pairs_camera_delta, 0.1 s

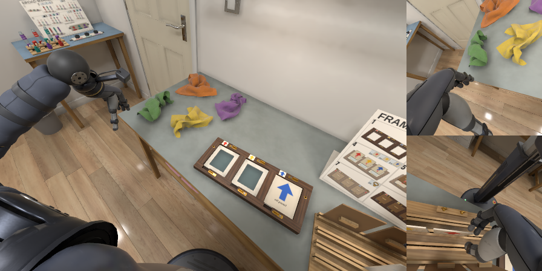R 468 265 346, 25 59 76, -75 62 -23, 20, tips 15 29 124, 24 65 125, 6 64 126, -10 40 66, -21 39 59. L -280 -65 568, 1 77 64, 6 64 -77, 96, tips 15 12 123, 21 -106 124, 4 -106 125, -13 -107 122, -28 -104 102. Base. Camera 612, 0 -66 -75

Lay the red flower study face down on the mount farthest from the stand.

R: position x=+28 y=+24 z=-10 rotation rx=-2.0 ry=-12.2 rz=-13.9 grip=-1 thumb thumb_x=+0 thumb_y=+1 thumb_z=+0 index index_x=+0 index_y=-1 index_z=+0 middle middle_x=+0 middle_y=+0 middle_z=+0 ring ring_x=+0 ring_y=+0 ring_z=+0 little little_x=+0 little_y=+0 little_z=+0 | L: position x=+0 y=+0 z=+0 | base forward=+0 left=+0 turn_left=+0.0
